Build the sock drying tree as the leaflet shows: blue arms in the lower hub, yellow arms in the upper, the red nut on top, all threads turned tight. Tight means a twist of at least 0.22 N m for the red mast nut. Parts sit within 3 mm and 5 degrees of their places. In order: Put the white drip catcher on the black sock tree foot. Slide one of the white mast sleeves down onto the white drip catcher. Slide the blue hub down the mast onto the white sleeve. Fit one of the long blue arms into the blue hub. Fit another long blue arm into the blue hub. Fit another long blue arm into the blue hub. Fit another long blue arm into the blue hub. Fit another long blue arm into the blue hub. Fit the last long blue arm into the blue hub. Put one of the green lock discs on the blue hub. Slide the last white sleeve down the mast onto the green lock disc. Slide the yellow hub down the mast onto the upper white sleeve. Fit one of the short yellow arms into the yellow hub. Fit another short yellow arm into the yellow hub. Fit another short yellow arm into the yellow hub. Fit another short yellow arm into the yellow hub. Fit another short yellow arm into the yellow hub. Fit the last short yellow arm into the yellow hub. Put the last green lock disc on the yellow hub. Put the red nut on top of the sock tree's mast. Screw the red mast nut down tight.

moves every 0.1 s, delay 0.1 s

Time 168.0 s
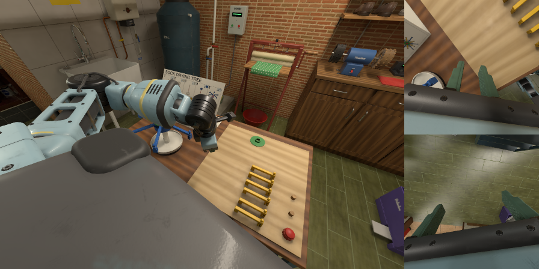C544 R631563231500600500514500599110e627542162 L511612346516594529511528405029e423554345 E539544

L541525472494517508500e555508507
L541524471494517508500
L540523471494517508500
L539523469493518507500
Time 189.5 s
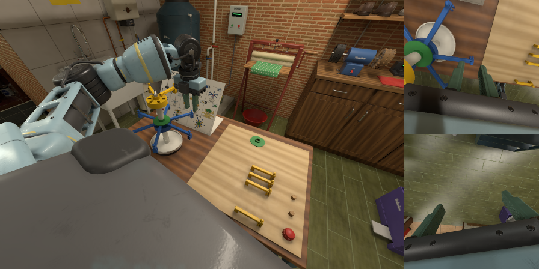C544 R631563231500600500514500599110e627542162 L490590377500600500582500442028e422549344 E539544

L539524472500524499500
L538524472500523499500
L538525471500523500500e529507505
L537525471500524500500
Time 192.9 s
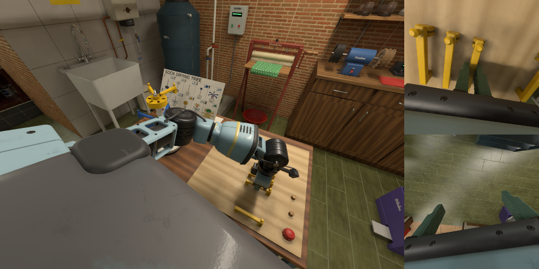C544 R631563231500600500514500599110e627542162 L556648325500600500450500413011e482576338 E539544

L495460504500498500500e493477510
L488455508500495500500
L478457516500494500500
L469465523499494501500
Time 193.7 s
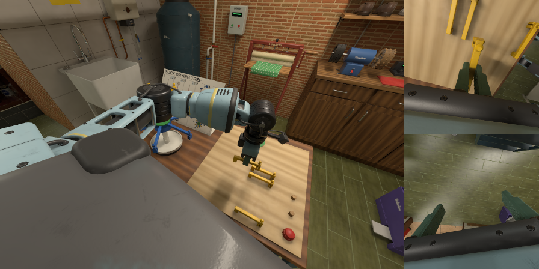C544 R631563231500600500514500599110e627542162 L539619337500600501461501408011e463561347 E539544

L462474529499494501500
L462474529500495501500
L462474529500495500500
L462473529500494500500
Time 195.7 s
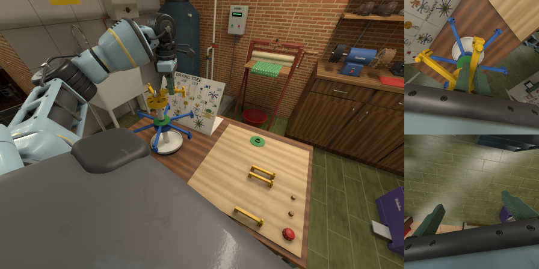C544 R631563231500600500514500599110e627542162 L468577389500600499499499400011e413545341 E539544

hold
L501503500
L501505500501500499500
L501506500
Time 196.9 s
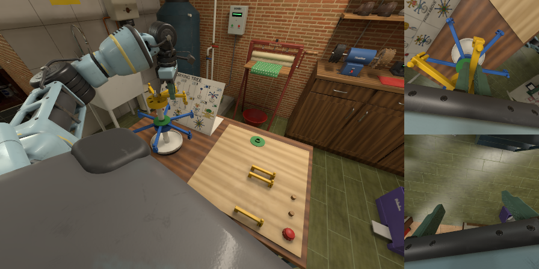C544 R631563231500600500514500599110e627542162 L468582389501600500499500400011e411547340 E539544

L500505500
L500503500
hold
hold
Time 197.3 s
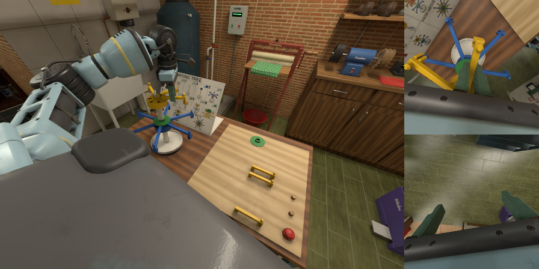C544 R631563231500600500514500599110e627542162 L468584389500600501499501400011e411547340 E539544

L500502500500500500517
hold
hold
L500499500
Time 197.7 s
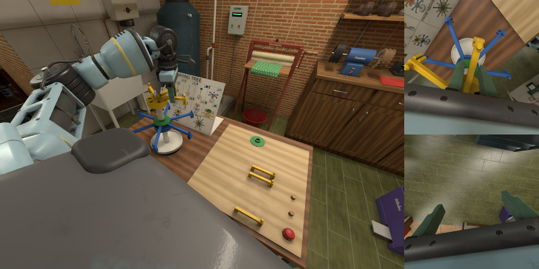C544 R631563231500600500514500599110e627542162 L468585388500600501499501400028e411547340 E539544

L500494500e500495500
L500483500e504491502
L502470499500501500500
L506459496500504500500
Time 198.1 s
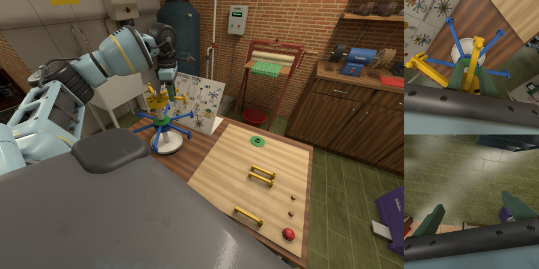C544 R631563231500600500514500599110e627542162 L468581389500600501499501400028e411546340 E539544

L514466491500506500500
L529492483500506500500
L539517477499506501500
L542528475499506501500
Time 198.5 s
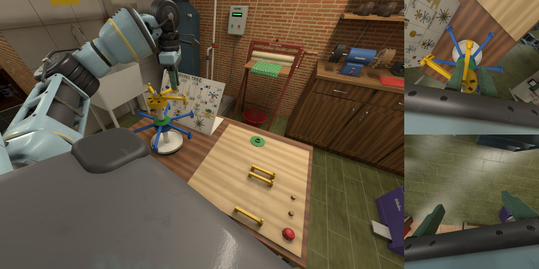C544 R631563231500600500514500599110e627542162 L477571384500600501491501400028e418543343 E539544

L542528475500506500500
L541529474500506499500e520506507
L541529474500506499500e520506506
L540529475500506500500
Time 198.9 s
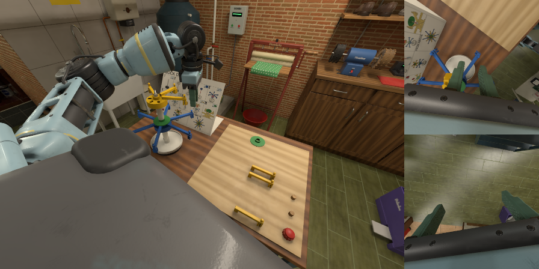C544 R631563231500600500514500599110e627542162 L493582374500600500483500402028e424546345 E539544

L541530476500506500500
L540531476499506500500
L540531476499506500500
L539531476500505500500
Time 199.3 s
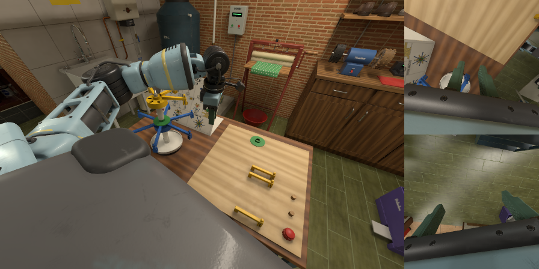C544 R631563231500600500514500599110e627542162 L511595364500600500474500404028e436550348 E539544

L539532476500505499500
L539533477500506499500
L538533477500506500500
L538534477500506500500e537513495
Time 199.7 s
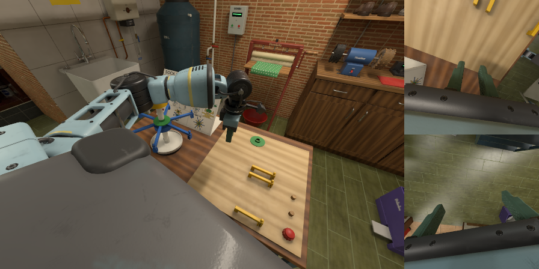C544 R631563231500600500514500599110e627542162 L528609354500600500466500406028e451557349 E539544

L538534477500506499500
L538534477501506499500
L538533476500506500500
L539531477500506500500
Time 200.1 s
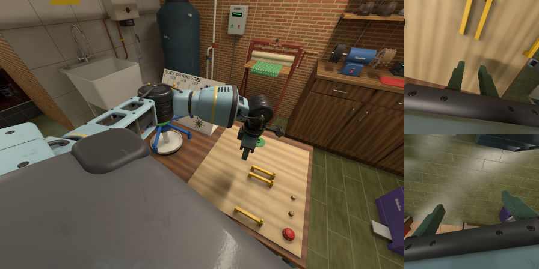C544 R631563231500600500514500599110e627542162 L545624344500600500457500410028e468563346 E539544

L535527479500505500500
L527520484500503499500
L517512489501502499500
L508505495
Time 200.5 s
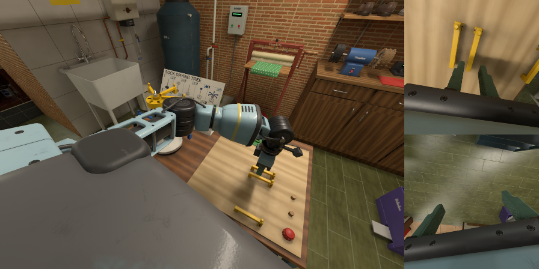C544 R631563231500600500514500599110e627542162 L560636335500600499451499413028e485570338 E539544

hold
hold
L499512501
L500524501
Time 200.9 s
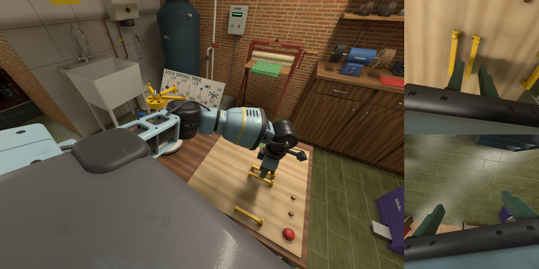C544 R631563231500600500514500599110e627542162 L562636334500600500450500413028e486570338 E539544

L500528500
L500522501500500499500
L500513500
hold
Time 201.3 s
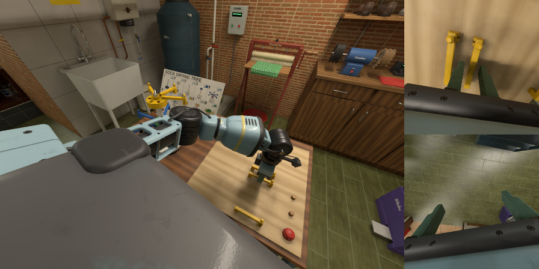C544 R631563231500600500514500599110e627542162 L561647334500600500450500413028e486575336 E539544

hold
L500500500500500500472
hold
hold
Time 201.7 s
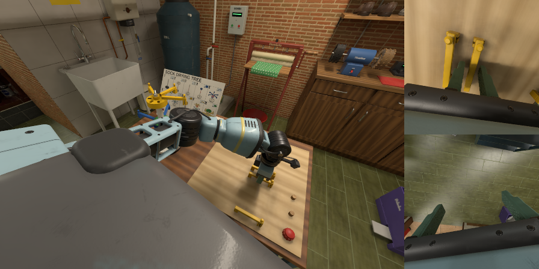C544 R631563231500600500514500599110e627542162 L561648334500600500450500413012e486575336 E539544

hold
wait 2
L500488500
L500473500500498500500
L498458501499487500500
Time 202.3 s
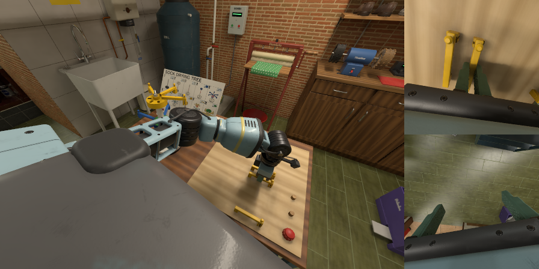C544 R631563231500600500514500599110e627542162 L561646334500600500450500413011e486575336 E539544

L494452502499476501500
L484452505500469501500
L473456507500467501500
L463462511499468500500
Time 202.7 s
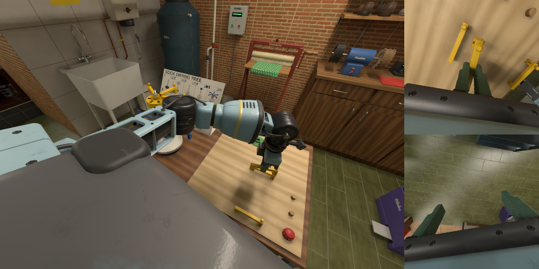C544 R631563231500600500514500599110e627542162 L557625336500600500485500401011e478564343 E539544

L457468513499470500500
L455471514499471501500
L455471514499471501500
L455471515499471501500
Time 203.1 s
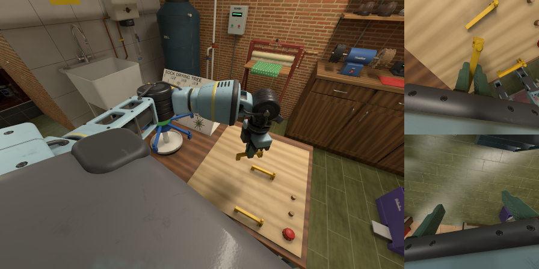C544 R631563231500600500514500599110e627542162 L541612340501600500524500403011e464560347 E539544

L454472516499470501500
L455473517499470501500
L455473517500470501500e457485499
L454474518500470501500e457485497
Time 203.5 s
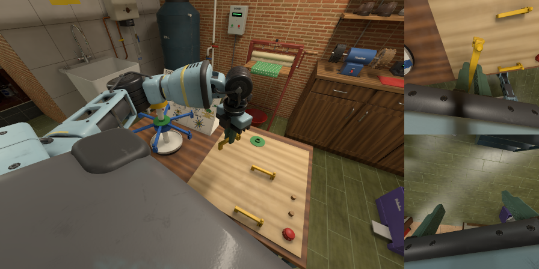C544 R631563231500600500514500599110e627542162 L522600346501600500564499423011e445555349 E539544

L454474518499470501500e458487494
L454476519499470501500
L455475520500469500500
L455478521500469500500
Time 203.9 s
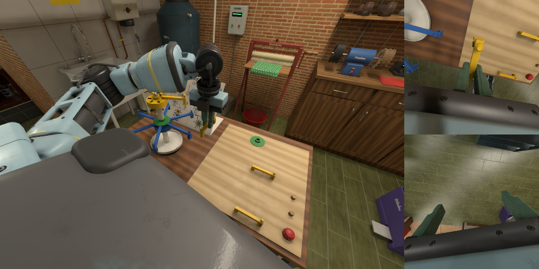C544 R631563231500600500514500599110e627542162 L502588354500600500591500459011e427550346 E539544

L454477521500469501500
L454478522499468501500
L454479523499468500500
L455481523500469500500
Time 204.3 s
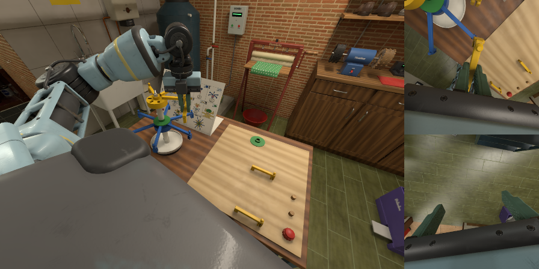C544 R631563231500600500514500599110e627542162 L482578363500600499600500506011e412547340 E539544

L454481524500468501500
L454482525500468501500
L455483526500468501500
L457484525500469501500e487494491
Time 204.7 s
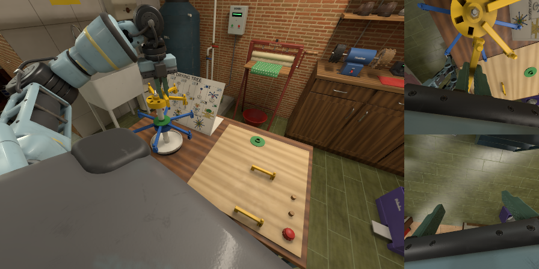C544 R631563231500600500514500599110e627542162 L459569374500600499583500556011e401545334 E539544

L459486524500471500500e489489492
L459487525501470500500e491489493
L458489526501468501500e493488494
L466506521500467501500e492494495
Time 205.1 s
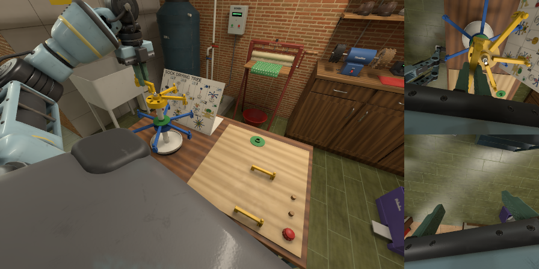C544 R631563231500600500514500599110e627542162 L443564383501600500554500584011e397542331 E539544

L479526514500468501500
L490535507500474501500
L496528502500482500500
L500518500500490500500
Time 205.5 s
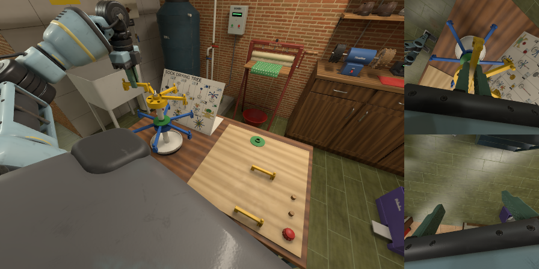C544 R631563231500600500514500599110e627542162 L432571389500600500511500599011e394543328 E539544

L501507500500496500500
hold
hold
L500500500
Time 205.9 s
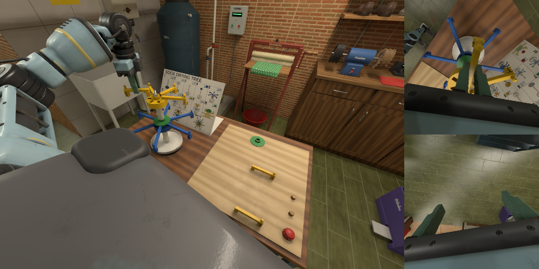C544 R631563231500600500514500599110e627542162 L432576390500600500502500600011e393544328 E539544

L500502499
L500504498501500499500
L501505498
L501505499
L500505500
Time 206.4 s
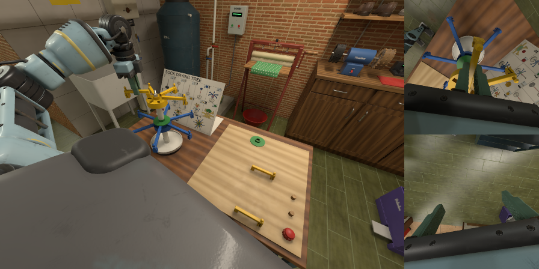C544 R631563231500600500514500599110e627542162 L433578389501600501502499600011e392545327 E539544

L500506500
L500506500
L500506500
L500505500
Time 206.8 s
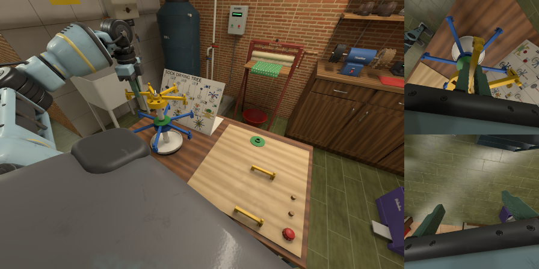C544 R631563231500600500514500599110e627542162 L433580389501600500502500600011e392545326 E539544

L500506500
L500506500
L500506500
L500505500
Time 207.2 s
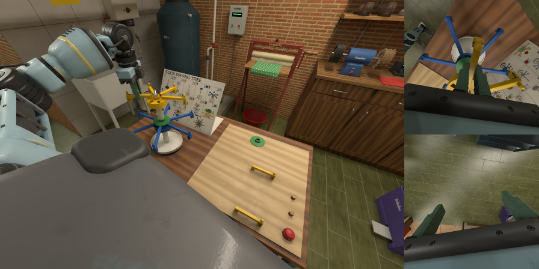C544 R631563231500600500514500599110e627542162 L433583389501600500502500600011e391546326 E539544

L500504500
hold
hold
L500501500500500500517
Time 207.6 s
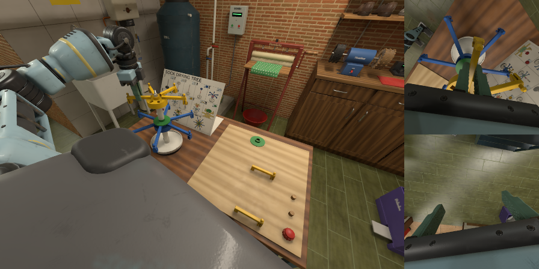C544 R631563231500600500514500599110e627542162 L433584389501600500502499600011e391546326 E539544

hold
hold
hold
L500497500
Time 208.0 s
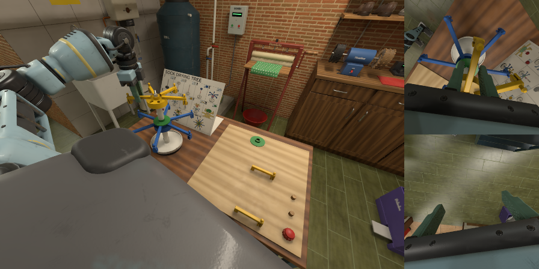C544 R631563231500600500514500599110e627542162 L433584389501600500502500600028e391546326 E539544

L500486500
L501475499500503500500
L505469495500514500500
L510473489500525501500
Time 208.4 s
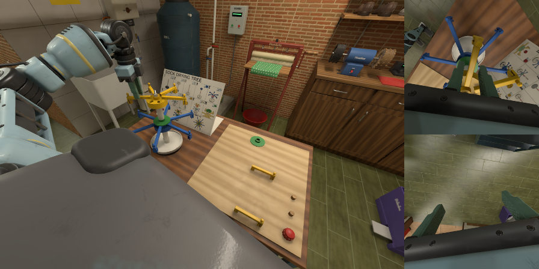C544 R631563231500600500514500599110e627542162 L433577388501600500506499600028e393544327 E539544

L519492478500531501500
L528511469500532500500
L531521464500532500500
L532523463500532500500
